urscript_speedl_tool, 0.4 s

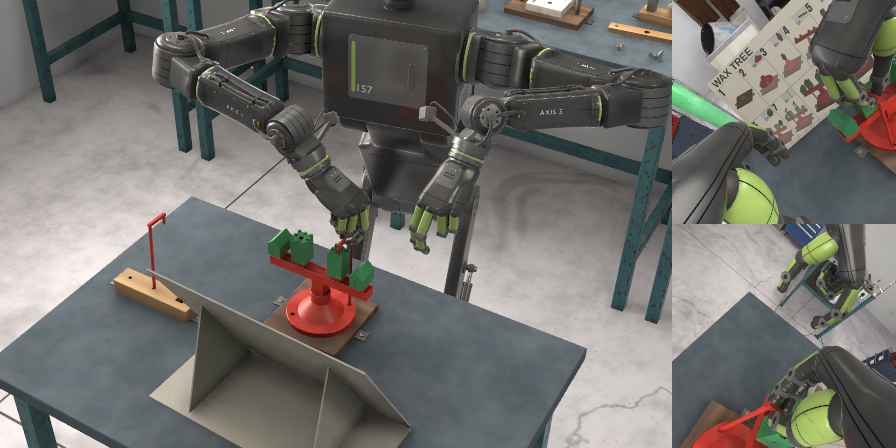R 14 1124 1423, 1 100 -2, 85 -2 -53, 2, tips 16 37 125, 24 54 126, 6 54 126, -10 42 58, -21 41 53. L 163 1088 1377, 1 100 0, 64 0 77, 63, tips 15 -8 125, 24 -86 125, 6 -85 126, -10 -40 66, -21 -39 60. Base. Camera 1327, 0 61 79, 100 1 0

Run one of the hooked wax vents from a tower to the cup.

speedl(in_tool([0.002, 0.005, -0.003, 0.00, 0.00, 0.00]), a=5) # right
rq_move(236) # right
set_thumb([-0.004, -0.029, 0.006]) # right
set_index([0.002, 0.020, 0.005]) # right
set_middle([0.000, 0.017, 0.003]) # right
set_ring([0.000, 0.000, 0.000]) # right
set_little([0.000, 0.000, 0.000]) # right
speedl(in_tool([0.000, 0.000, 0.000, 0.00, 0.00, 0.00]), a=5) # left
rq_move(88) # left
set_thumb([0.000, 0.000, 0.000]) # left
set_index([0.000, 0.000, 0.000]) # left
set_middle([0.000, 0.000, 0.000]) # left
set_ring([0.000, 0.000, 0.000]) # left
set_little([0.000, 0.000, 0.000]) # left
set_base([0.000, 0.000, 0.000])
